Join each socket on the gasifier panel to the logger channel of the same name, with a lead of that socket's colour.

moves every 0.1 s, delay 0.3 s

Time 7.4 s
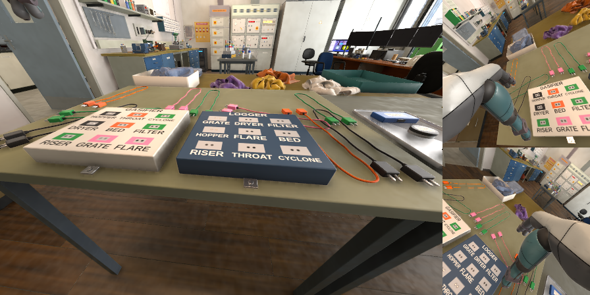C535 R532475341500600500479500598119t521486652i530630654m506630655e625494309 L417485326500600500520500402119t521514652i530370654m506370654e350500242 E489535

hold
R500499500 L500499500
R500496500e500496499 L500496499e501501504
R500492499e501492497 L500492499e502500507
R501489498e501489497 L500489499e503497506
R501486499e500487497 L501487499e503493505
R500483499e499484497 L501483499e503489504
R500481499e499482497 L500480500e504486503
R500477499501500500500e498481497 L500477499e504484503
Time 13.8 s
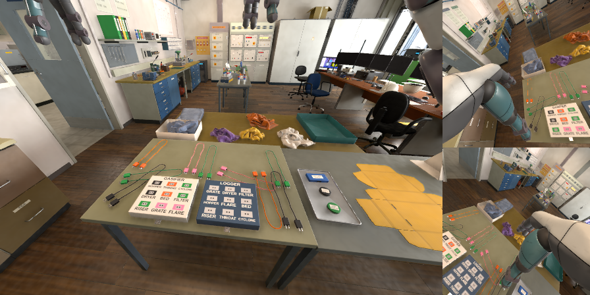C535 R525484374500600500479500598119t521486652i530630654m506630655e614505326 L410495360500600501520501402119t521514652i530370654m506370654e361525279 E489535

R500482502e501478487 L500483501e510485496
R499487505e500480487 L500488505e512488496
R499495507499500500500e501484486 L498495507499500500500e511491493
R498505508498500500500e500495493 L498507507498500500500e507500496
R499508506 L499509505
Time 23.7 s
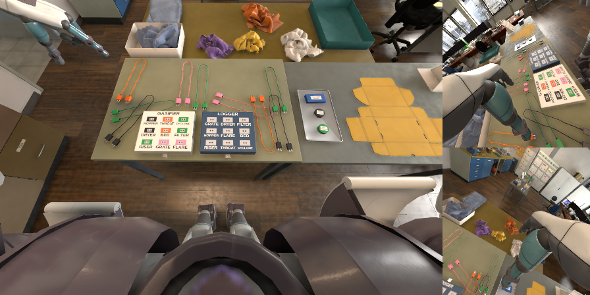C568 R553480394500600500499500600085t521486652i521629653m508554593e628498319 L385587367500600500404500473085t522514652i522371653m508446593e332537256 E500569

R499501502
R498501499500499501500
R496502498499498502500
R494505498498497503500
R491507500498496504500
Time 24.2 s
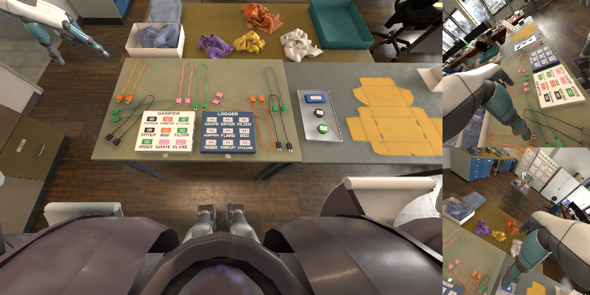C568 R553480394500600500499500600085t521486652i521629653m508554593e628498319 L385587367500600500404500473085t522514652i522371653m508446593e332537256 E500569

R489509501498495505500e502506501
R487510500497495507500e503507500
R486510498496494508500e503509501
R484511497496493509500e502511502
R482512496496493510500e503514503
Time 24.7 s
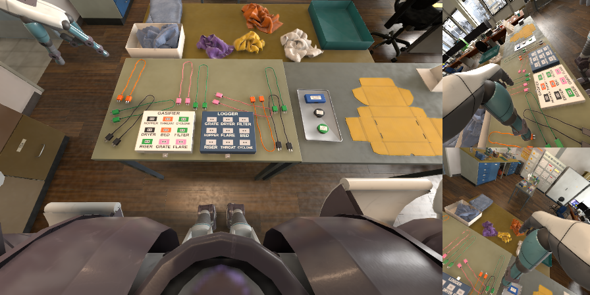C568 R548483393494600497492503600085t521486652i521629653m508554593e628501320 L385587368500600500404500473085t522514652i522371653m508446593e332537256 E500569

R480511494495492512500e503514502
R479512494494491513500e503516503
R478509493494491515500e503516502
R477510491493492516500e504519502
R477507489492492517500e504520502
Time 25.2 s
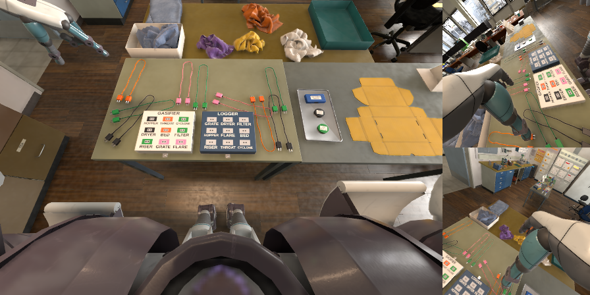C568 R539488391480597489480507598085t521486652i521629653m508554593e629507322 L385587368500600500404500473085t522514652i522371653m508446593e332537257 E500569

R478504488491491519500e504521502
R478501487490491520500e504522501
R480498486489492521500e504523500
R482495486488493523500e505525499
R485491487487494524500e505526499
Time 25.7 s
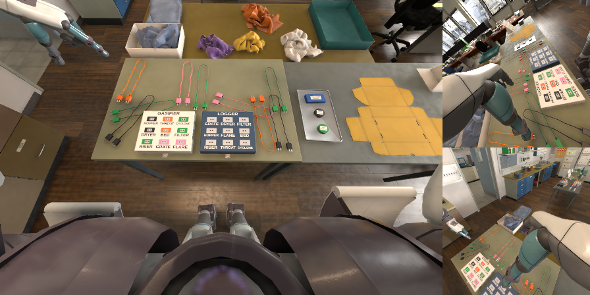C568 R526492386457586472462511592085t521486652i521629653m508554593e631516323 L385587367500600500404500473085t522514652i522371653m508446593e332537256 E500569

R488487488486494525500e505526499
R491483490485495526500e505526498
R494481493484495526500e504526497
R498477495483496526500e503524497
R501475498481497525500e503523497
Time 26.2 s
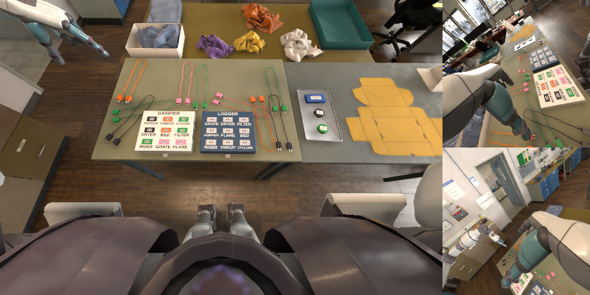C568 R515487376432551447444510582085t521486652i521629653m508554593e633529322 L385587368500600500404500473085t522514652i522371653m508446593e332537256 E500569

R503476502479497525500e502522498
R505475506478497524500e501520498
R507476510477497523500e500518498
R508478515476497523500e499516499
R508481520475498522500e498515500
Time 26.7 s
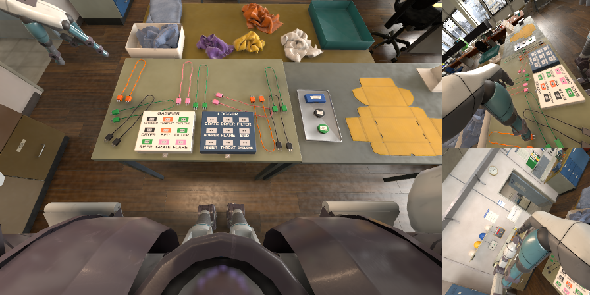C568 R514472374425497434434507575085t521486652i521629653m508554593e635540321 L385587367500600500404500473085t522514652i522371653m508446593e332537256 E500569

R508484525473498520500e497514501 L500500500
R508489530472497519500e497513501
R508496535470497518500e497512501
R508503539469498516500e497513501
R507510541468498515500e497512500
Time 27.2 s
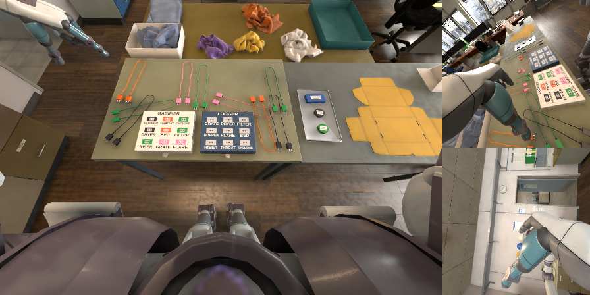C568 R519458383440442445427511568085t521486652i521629653m508554593e634548321 L385587368500600500404500473085t522514652i522371653m508446593e332537256 E500569

R505519543467498514500e496512500
R502526544467498512500e496512500
R500535544466497511500e496512501
R497543543465496510500e497512501
R493550539464495508500e497512500
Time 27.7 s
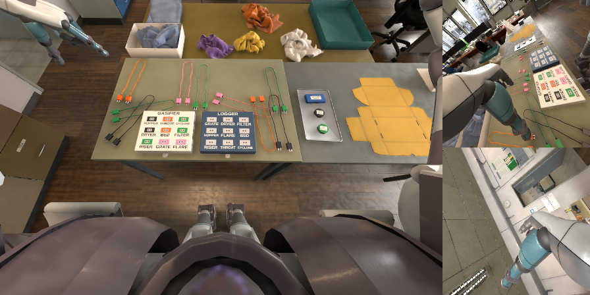C568 R524459406464407488419524553085t521486652i521629653m508554593e633554321 L385587368500600500404500473085t522514652i522371653m508446593e332537256 E500569

R489555533465495506500e496511500
R485559526465494505500
R480563520465493504500e496509501
R475565513466492503500e495509502
R471565504467490502500e495506502
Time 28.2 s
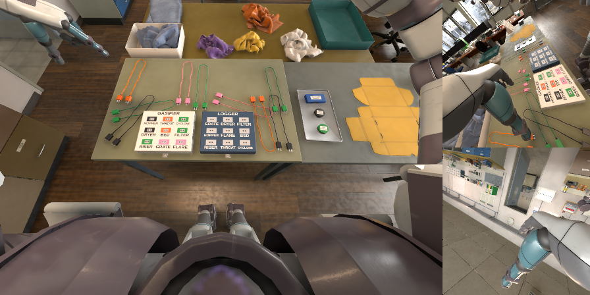C568 R522483430478413545411536527085t521486652i521629653m508554593e631560321 L385587368500600500404500473085t522514652i522371653m508446593e332537256 E500569

R468564496467489502500e495504503
R465565490466488501500e494502505
R462566485465487500500e491502507
R459567480463487500500e487501510
R456576478457488500500e480502514
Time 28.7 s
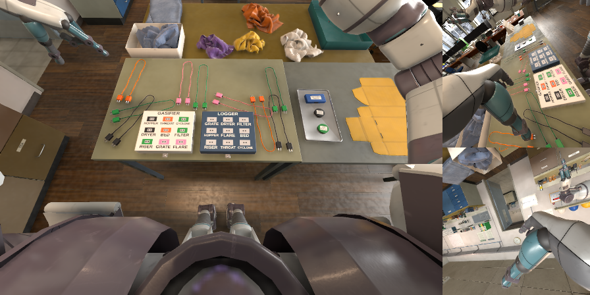C568 R508520437471454584407535487085t521486652i521629653m508554593e628565322 L385587368500600500404500473085t522514652i522371653m508446593e332537256 E500569

R457587480451490498500e472504518
R462583484450493497500e467504520
R471574487454497496500e466504519
R478565489459501494500e468503518
R483555489462503493500
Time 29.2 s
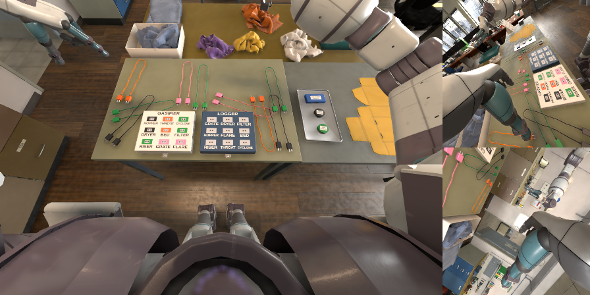C568 R484564427451522585415508449085t521486652i521629653m508554593e619567328 L385587368500600500404500473085t522514652i522371653m508446593e332537257 E500569

R486549488465504492500
R489543487468505492500
R490539486470506491500
R491535485472506491500
R492530485474505490500
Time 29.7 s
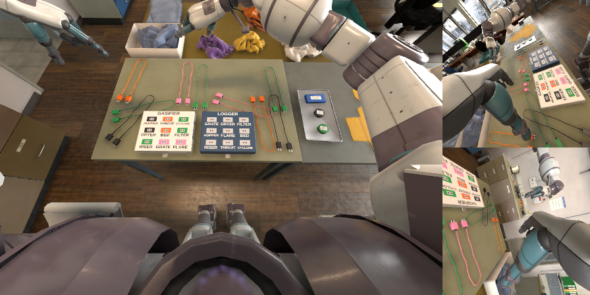C568 R473599419455575549414479454085t521486652i521629653m508554593e602569337 L385587367500600500404500473085t522514652i522371653m508446593e332537256 E500569

R494526486475505490500
R494521487478506491500
R495519487480506491500
R496516487481505490500
R496513488483505491500
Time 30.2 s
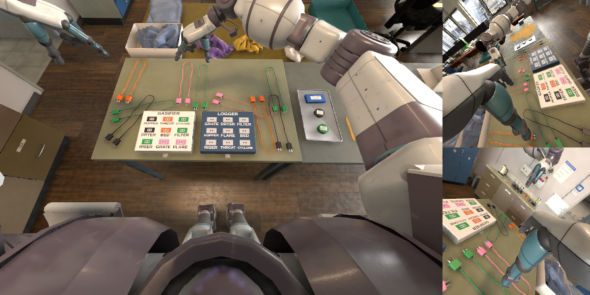C568 R468620408474597501406475478085t521486652i521629653m508554593e587570342 L385587367500600500404500473085t522514652i522371653m508446593e332537256 E500569

R496510490485505492500
R497510491486504492500
R498507492488504493500
R498505493490504493500
R498505494491503494500
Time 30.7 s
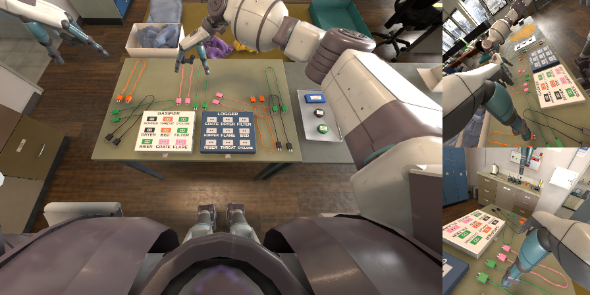C568 R466628401487595472401485494085t521486652i521629653m508554593e577570344 L385587367500600500404500473085t522514652i522371653m508446593e332537256 E500569

R498504494492502495500
R499503495494502496500
R499502497496502497500
R500501499497501498500
R500501499
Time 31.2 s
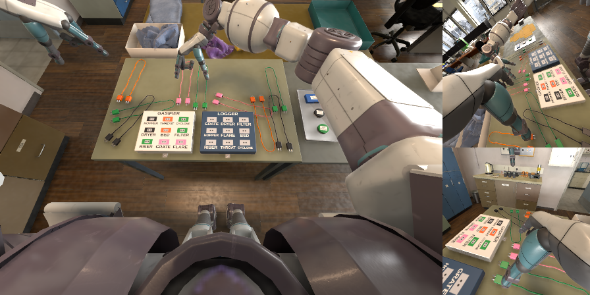C568 R465632395497587451400498502085t521486652i521629653m508554593e570571345 L385587367500600500404500473085t522514652i522371653m508446593e332537256 E500569

R500500499499500499500
hold
hold
hold
R499510500t500503501i500490502
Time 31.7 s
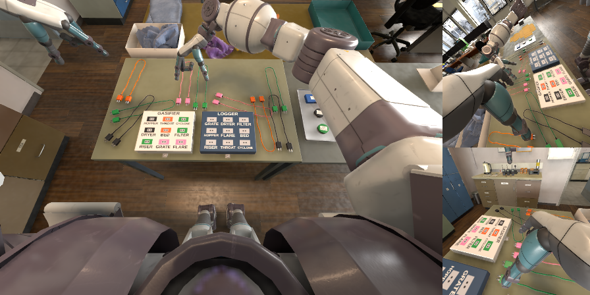C568 R465632394499585447400501504085t521486652i521629653m508554593e568570346 L385587367500600500404500473085t522514652i522371653m508446593e332537256 E500569

R499521501t500506501i500487502
R499536500t500509501i500486501
R499544501501500501500t500510500i500489500e487519494
R500546501t500510500i500490500
R500538501t500510500i500490500
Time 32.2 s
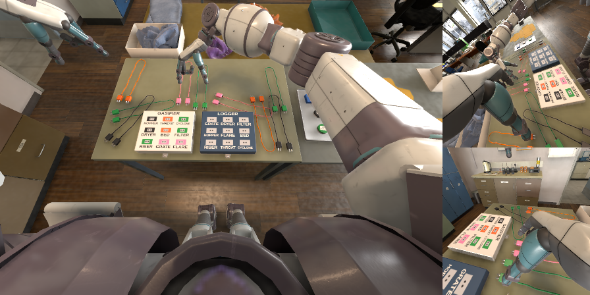C568 R465638394499585447400502504075t522491653i521618654m508554593e566573345 L385587367500600500404500473085t522514652i522371653m508446593e332537256 E500569

R500527500t500510500i500490500
R500517500t500511500i500489500
R500507501t500511500i500489500
R500504500t500511500i501489500
Rt500511500i501490500
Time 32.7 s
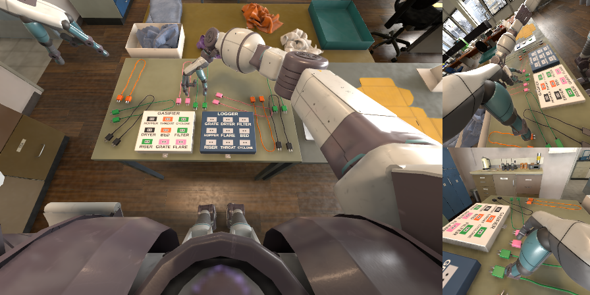C568 R465658394499585447400501504052t522506653i521602654m508554593e559583342 L385587368500600500404500473085t522514652i522371653m508446593e332537256 E500569

Rt500510500i501495500
Rt500510500i500497500
Rt500501500i500496500
Rt501513497i502482496m500500497
Rt500501500i500499500m500500501
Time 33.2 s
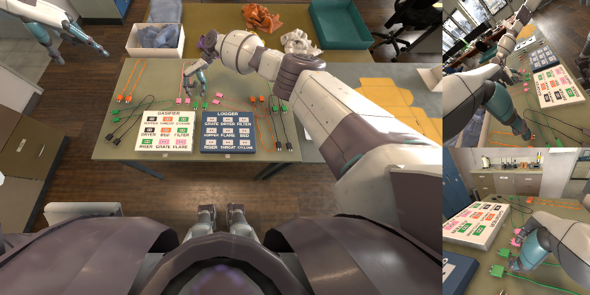C568 R465660395499585447400501504026t522524653i523587655m508554593e557584341 L385587368500600500404500473085t522514652i522371653m508446593e332537256 E500569

Rm500500501
R499503497498500500500t499498501i498509502
R498508492496499500500
R497514487494499500500
R497518486492499500500i500501500
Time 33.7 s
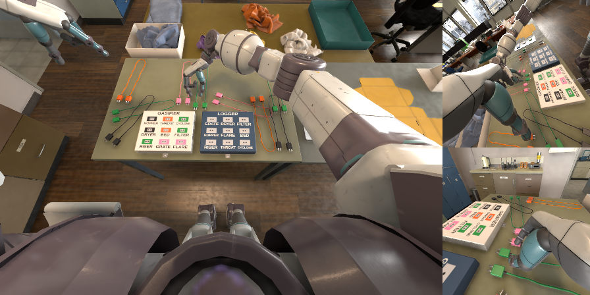C568 R465660395499585447400501504019t521529653i523583654m508554593e558584342 L385587368500600500404500473085t522514652i522371653m508446593e332537256 E500569

R498517490493499500500
R499513495495499500500
R499507498497499500500
hold
hold
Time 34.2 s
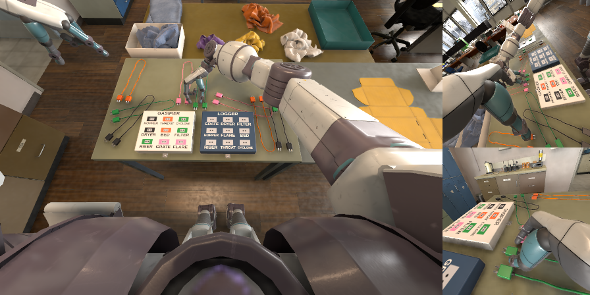C568 R464668388499578437400501502019t521530653i523585655m508554593e551589339 L385587368500600500404500473085t522514652i522371653m508446593e332537256 E500569

R501500500500500499500
hold
hold
hold
R500501500
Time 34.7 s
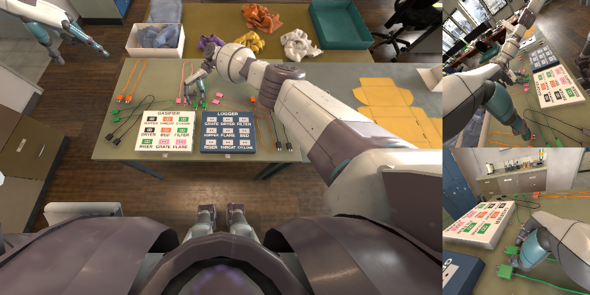C568 R464669388500577436400502502019t521530653i523585655m508554593e546590338 L385587368500600500404500473085t522514652i522371653m508446593e332537257 E500569

R500502500
R500504500
R500500500
Ri499501500
hold
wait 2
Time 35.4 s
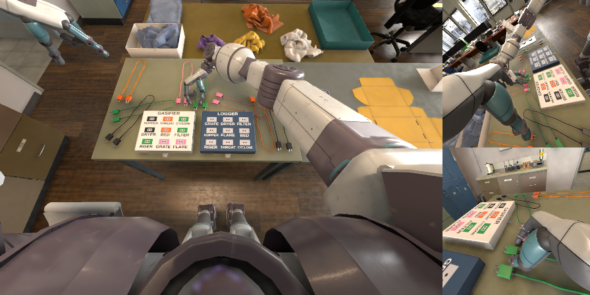C568 R464669388500577436400502502019t521530653i523585655m508554593e546590339 L385587368500600500404500473085t522514652i522371653m508446593e332537257 E500569

hold
Rt500502500i500498500
R500500501t500504500i500496500
Rt500504500i500495500
Rt500504500i501495500
Rt500503500i501495500
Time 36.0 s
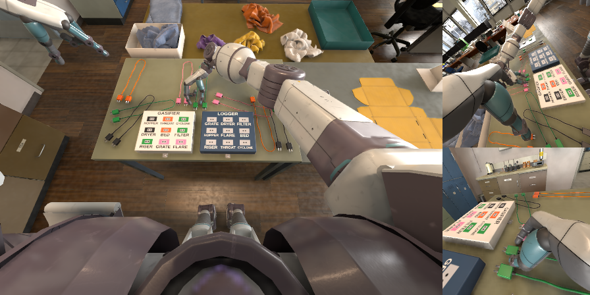C568 R464669388500577436400502502018t521531653i523585655m508554593e546590338 L385587368500600500404500473085t522514652i522371653m508446593e332537256 E500569

Rt500503500i501495500
Rt500503500i500498500
R500501500t500503499i500496499
R500502500t501509498i501491497m500500497
R500503500t501514496i502485495m500499496
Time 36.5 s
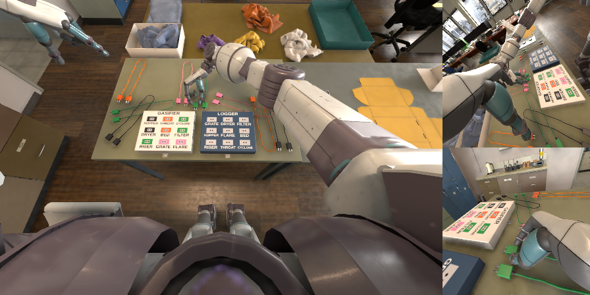C568 R464669388500577436400502502010t522536653i524578655m508554593e546590338 L385587368500600500404500473085t522514652i522371653m508446593e332537256 E500569

R500503500i502487496m500500496
Rt500515496i502486496m500500496
Rm500500496
Rm500500496
R500503499
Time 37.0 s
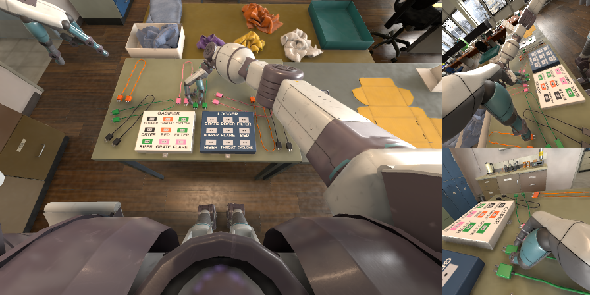C568 R464669388500577436400502502008t522537653i524577654m508554588e545590338 L385587368500600500404500473085t522514652i522371653m508446593e332537257 E500569

Rm500500496
hold
Rm500500496
hold
Rm500501498
R500499500502500500500
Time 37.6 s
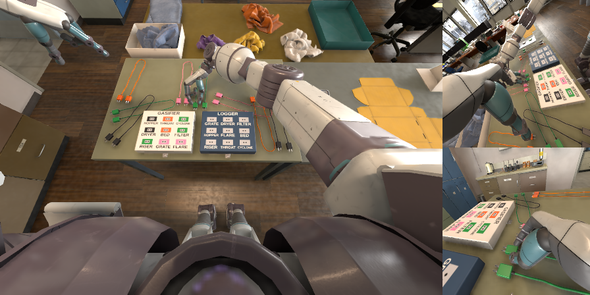C568 R464669388500577436400502502008t522537653i524576654m509554582e545590338 L385587368500600500404500473085t522514652i522371653m508446593e332537257 E500569

R500494499507500500500
R500486498512500501500
R501475498516501501500
R501468498518501501500
R501465496518501501500e548477504
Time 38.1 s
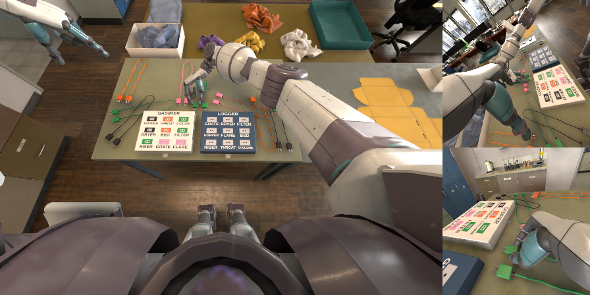C568 R464669388501578438400502502008t522537653i524577654m509555579e551590339 L385587368500600500404500473085t522514652i522371653m508446593e332537256 E500569

R499467492518500501500e544474503
R497469485518500500500
R495474478518500500500
R494480473518501501500
R493486468518501501500
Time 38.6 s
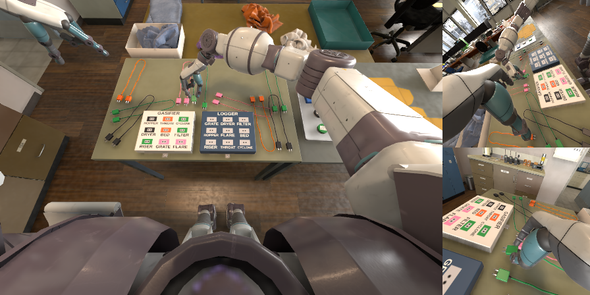C568 R464653388500595469400501503008t520537653i524577654m509555579e577579341 L385587368500600500404500473085t522514652i522371653m508446593e332537257 E500569

R493492465518500501500
R492495465518499501500
R492498464518500500500e510497497
R491497464518500500500
R492497465518500500500
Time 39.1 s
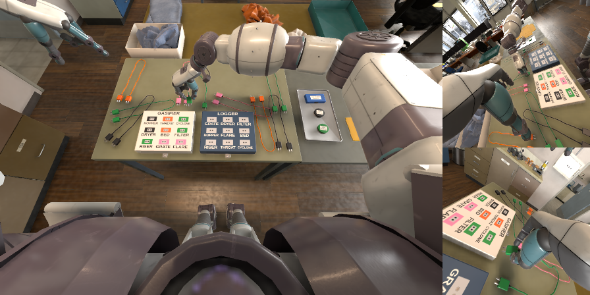C568 R460643374500600503400499504008t520537653i524577654m509555579e592569341 L385587368500600500404500473085t522514652i522371653m508446593e332537257 E500569

R492499465519500500500
R492499465519500501500
R492500465519500501500
R492503466519500500500t503515496i502487496m500501500e487533490
R492507468520500500500e484533490
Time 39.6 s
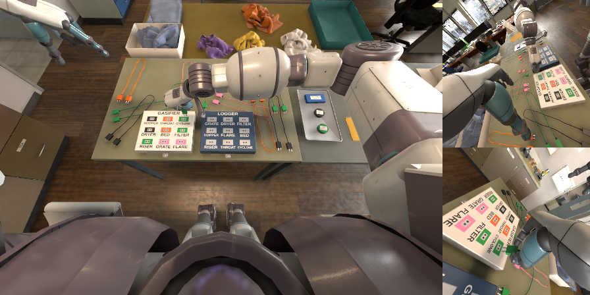C568 R456642356500593537400498504008t520537653i524577654m509555579e595575338 L385587368500600500404500473085t522514652i522371653m508446593e332537257 E500569

R494513474520501500500e485534487
R496515481518501500500e488532485
R498512489515500499500
R500509494511500499500
R501506498506500500500
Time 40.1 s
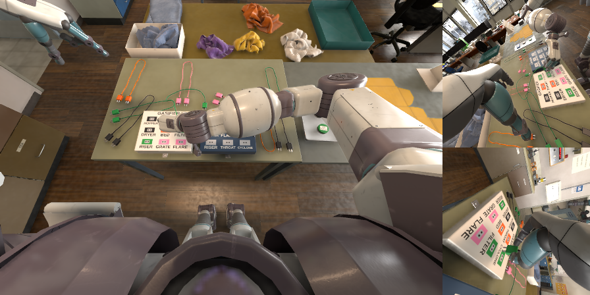C568 R452643340499577564400496503009t521537653i524577654m509556579e590593331 L385587367500600500404500473085t522514652i522371653m508446593e332537256 E500569

R500503499
hold
R500501500501500499500
hold
R500500500500500500500
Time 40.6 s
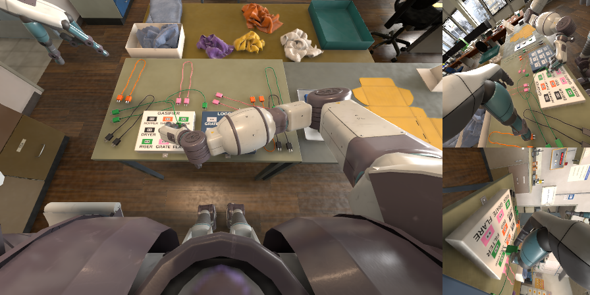C568 R452647337499563578400495503009t521537653i524577654m509556579e588601327 L385587368500600500404500473085t522514652i522371653m508446593e332537256 E500569

hold
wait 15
Rt504515496
hold
hold
hold
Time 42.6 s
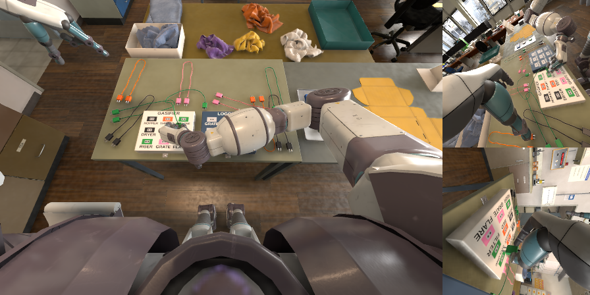C568 R452647337500562578400496503009t521537653i524577654m509556579e587601327 L385587368500600500404500473085t522514652i522371653m508446593e332537256 E500569

hold
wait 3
R500501500t501517495i502485495
R499503501499501498500
R499505501499502497500t502517495
R499505501499502498500
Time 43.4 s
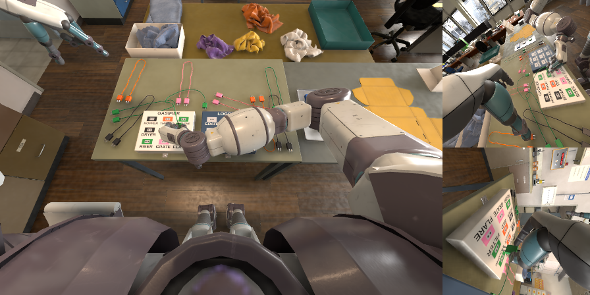C568 R452648337500562578400496503009t523537653i524577654m509556579e587601327 L385587368500600500404500473085t522514652i522371653m508446593e332537256 E500569

R500506500499501498500
R500505501499501498500
R500505501
R500505500
R501504500
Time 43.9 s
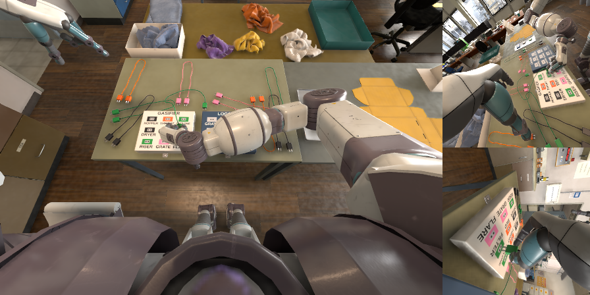C568 R452650337504563577400500505009t522537653i524577654m509556579e585602327 L385587368500600500404500473085t522514652i522371653m508446593e332537256 E500569

R500503500
R500503500
hold
hold
hold
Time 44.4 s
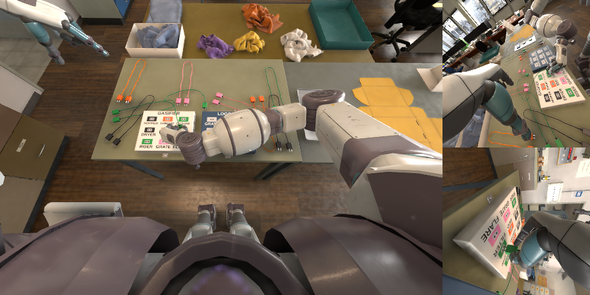C568 R452652337505564577400500506009t522537653i524577654m509556579e584603326 L385587368500600500404500473085t522514652i522371653m508446593e332537256 E500569

R500503500
R501505501500501501500
R501507501500502502500e502503497
R501508501500502502500
R501507502500501502500
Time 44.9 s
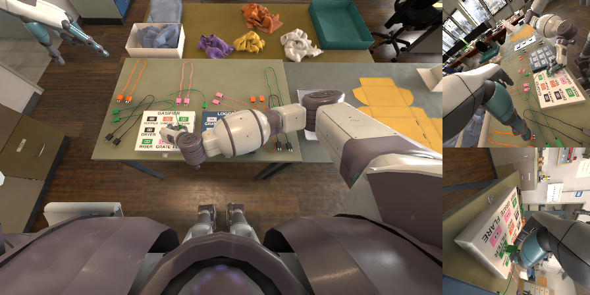C568 R452653337505564577400500506008t521537653i524577654m509556579e584603326 L385587368500600500404500473085t522514652i522371653m508446593e332537257 E500569

R501508502500501502500
R502507503
R502507503
hold
R501505503
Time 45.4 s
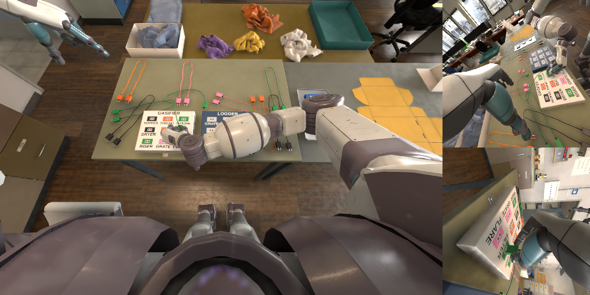C568 R452655337504564577400496508008t519538652i523577654m509556579e585606325 L385587368500600500404500473085t522514652i522371653m508446593e332537257 E500569

hold
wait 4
R501506503500501501500t506515496
R501507503
R501507503
hold
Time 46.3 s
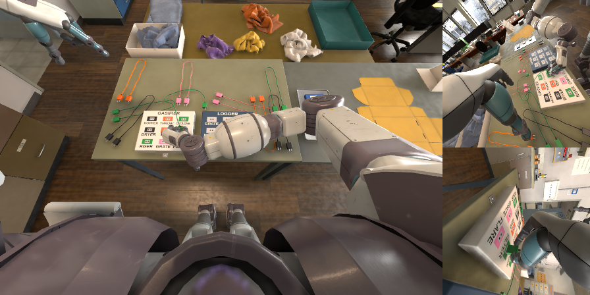C568 R452656337504564577400496508008t520538652i523578654m509556579e586606324 L385587368500600500404500473085t522514652i522371653m508446593e332537257 E500569

hold
R500505502t504510497i501489497
R500503502t501502500i500497500
R500501501t500499500i500501500
R500498501500500500500
R500491502500497499500i500501500
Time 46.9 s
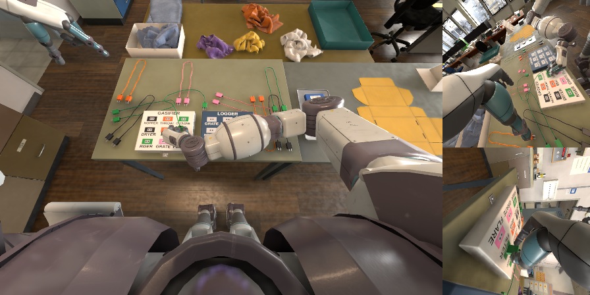C568 R452656338504563577401495509008t520538652i523577654m509556579e586607324 L385587368500600500404500473085t522514652i522371653m508446593e332537257 E500569

R501484503499495497500t500499500i500501500
R501483504499494496500i500502500e503477516
R501487503499495497500t500499500m500500502e502479514
R500493502499497498500t501498500i499502500m500499507e501488507
Rt501498501m500498509e501496502
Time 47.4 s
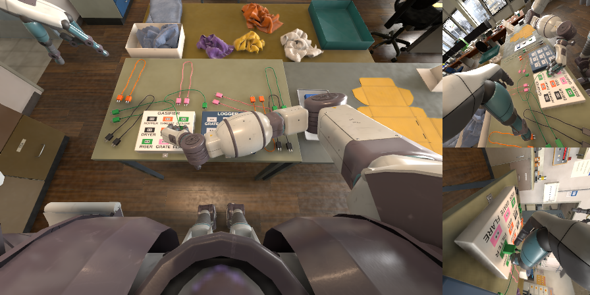C568 R452652338502564577400497505011t520536652i523580655m509556579e587603325 L385587368500600500404500473085t522514652i522371653m508446593e332537256 E500569

Ri500501500m500499508
Rt501499501i500501500m500501504
Rt501501500i500499500m500500505
R501500500t501505500i500496500m500500504
Rt500506500i500495500
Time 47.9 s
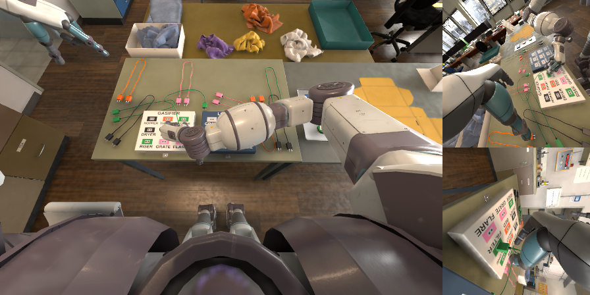C568 R452649339500564577400500500014t520534653i523582655m509554587e587598329 L385587368500600500404500473085t522514652i522371653m508446593e332537257 E500569

R501501499t500505500i500495500
Rt500505500i501495500
R500501500t500505500i501495500
Rt500505500i501495500
R500501500t500505500i500495500
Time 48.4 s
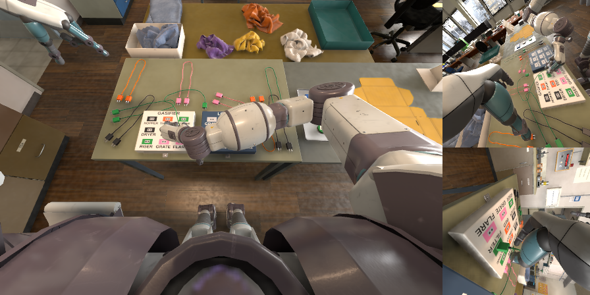C568 R453649339500564577400500500008t521538653i523579655m509554593e588598329 L385587368500600500404500473085t522514652i522371653m508446593e332537257 E500569

Rt500505500i500495500
R500503500t500505500i501495500
R501506500t500505500i501494500
R502508500t500505499i501494499
R503509501t501506499i501496499
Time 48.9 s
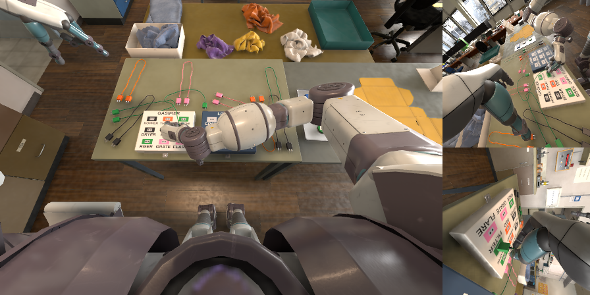C568 R453649338500564577400500500000t521546654i524571655m509554593e588598329 L385587368500600500404500473085t522514652i522371653m508446593e332537257 E500569

R504511502500500500500t502504499i501495498
R504512502t503507498i501490497m500500498
R504512503t505507498i502487496m500499496
R504513503t505508498i502486496
R504513503t506508498i502485496m500500496
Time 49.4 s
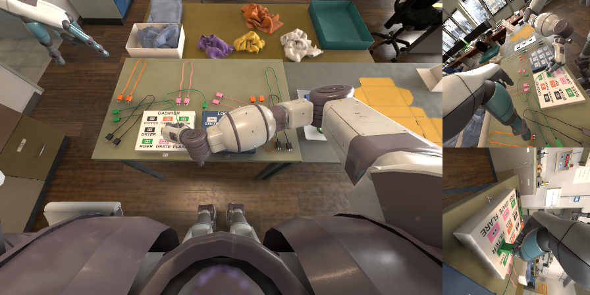C568 R453651339500564577400500500000t518551653i524570656m509554593e589600328 L385587368500600500404500473085t522514652i522371653m508446593e332537257 E500569

Rt507509497i503484495m500500496
R504513504i503483495m500500496
Rt507510498m500500496
Rm500500496
Rm500500496
